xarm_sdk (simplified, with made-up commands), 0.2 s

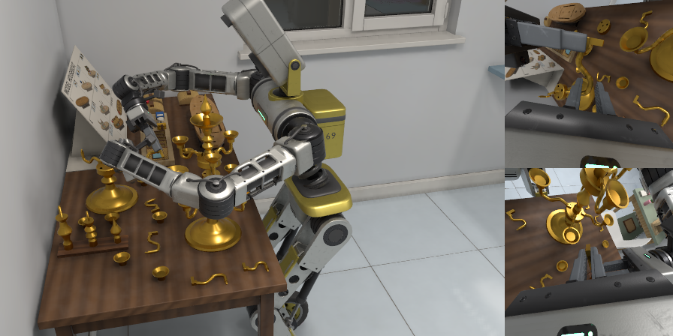R 427 -9 1043, -32 66 -68, 28 75 60, 9. L 481 13 1001, -28 -74 -61, -25 67 -70, 24. Base. Camera 484 1371 1743, -21 -84 -50, -97 25 -1
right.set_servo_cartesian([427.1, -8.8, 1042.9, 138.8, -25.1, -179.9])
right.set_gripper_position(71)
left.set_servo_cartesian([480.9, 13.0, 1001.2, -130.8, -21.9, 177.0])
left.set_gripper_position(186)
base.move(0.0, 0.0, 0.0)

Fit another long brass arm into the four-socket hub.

right.set_servo_cartesian([432.0, -23.3, 1041.1, 142.1, -27.2, -184.3])
right.set_gripper_position(1)
left.set_servo_cartesian([485.6, 25.2, 1011.2, -130.8, -22.0, 176.9])
